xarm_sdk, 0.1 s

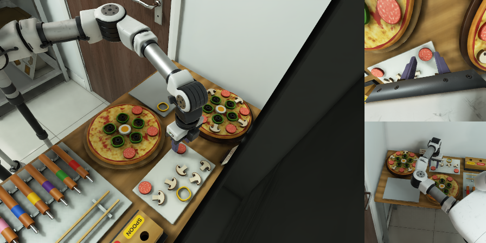R 790 -230 46, -1 0 -100, 81 58 -1, 45. Base. Camera 669 -612 674, 17 59 -79, 98 -14 11
arm.set_servo_cartesian([790.0, -229.6, 45.9, -179.7, -0.5, 125.5])
arm.set_gripper_position(350)
base.move(0.0, 0.0, 0.0)

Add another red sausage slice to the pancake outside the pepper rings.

arm.set_servo_cartesian([790.0, -229.6, 37.9, -179.7, -0.4, 125.5])
base.move(0.1, 0.0, 0.0)
